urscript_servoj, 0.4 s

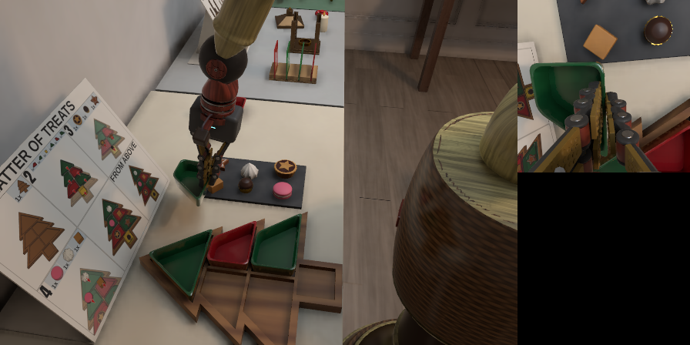R joints -9 27 29 99 -1 15 90, 593 89 878, 16 2 -99, -97 -18 -16, 3. Torso joints 294. Camera 226 685 1481, 30 -70 -65, -92 -40 1
servoj([-0.1582, 0.4727, 0.5093, 1.7331, -0.0223, 0.2613, 1.5655])
rq_move(248)
set_torso([0.294])

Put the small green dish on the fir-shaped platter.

servoj([-0.3815, 0.3660, 0.5851, 1.8488, -0.1858, 0.1806, 1.9186])
rq_move(255)
